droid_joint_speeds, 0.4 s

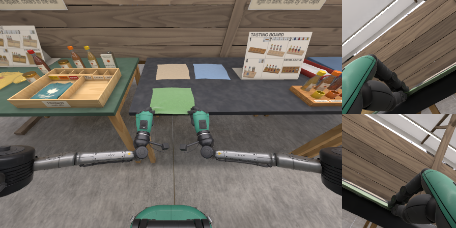R joints 61 46 -100 103 -62 -71 130, 567 -104 16, 88 18 -43, 44 -1 90, 0, tips 15 42 125, 25 46 124, 8 52 126, -10 41 58, -21 40 53. L joints 61 42 -100 102 -58 -77 121, 567 99 16, 90 -6 -43, -43 0 -90, 0, tips 14 -42 125, 23 -49 125, 7 -48 125, -10 -40 60, -21 -40 54. Torso joints 219. Base. Head 0 38. Camera 153 0 448, 68 0 -73, 0 -100 0

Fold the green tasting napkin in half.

[0.13, 0.17, 0.01, 0.36, 0.37, 0.08, -0.25, 0.99, 0.000, 0.000, 0.000, 0.000, 0.000, 0.000, 0.000, 0.000, 0.000, 0.000, 0.002, -0.003, -0.001, 0.002, -0.002, 0.07, 0.16, 0.08, 0.37, 0.33, 0.08, -0.28, 1.00, -0.002, -0.003, 0.000, -0.003, 0.003, -0.001, 0.002, 0.002, 0.000, 0.000, -0.002, -0.003, -0.001, -0.003, -0.006, 0.001, 0.000, 0.000, 0.000, 0.00, 0.00]
